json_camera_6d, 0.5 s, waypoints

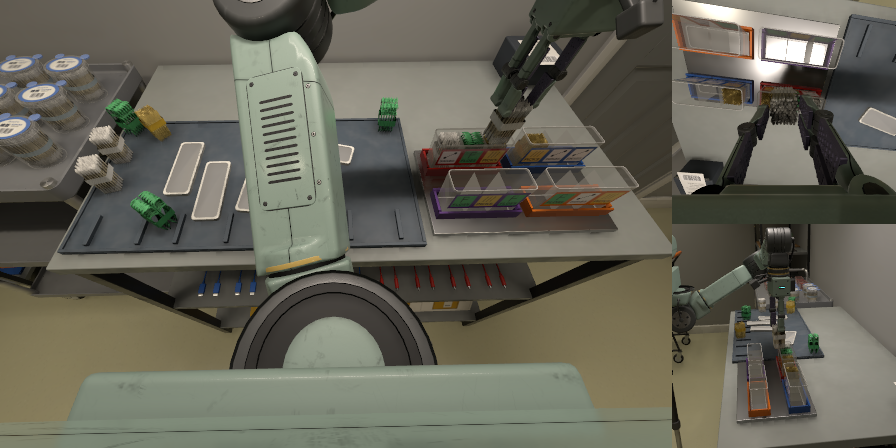R 279 -192 396, -1 51 86, -99 12 -8, 38. Base. Head -1 60. Camera 433, 0 -50 -87
{"arm": {"position": [0.279, -0.192, 0.396], "rotation": [0.145, 0.854, -0.499, -0.989, 0.121, -0.079], "gripper": 0.038}, "base": [0.000, 0.000, 0.000], "head": [-0.019, 1.046]}

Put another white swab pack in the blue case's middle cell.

{"arm": {"position": [0.426, -0.213, 0.417], "rotation": [0.025, 0.865, -0.502, -1.000, 0.022, -0.011], "gripper": 0.036}, "base": [0.000, 0.000, 0.000], "head": [-0.019, 1.046]}
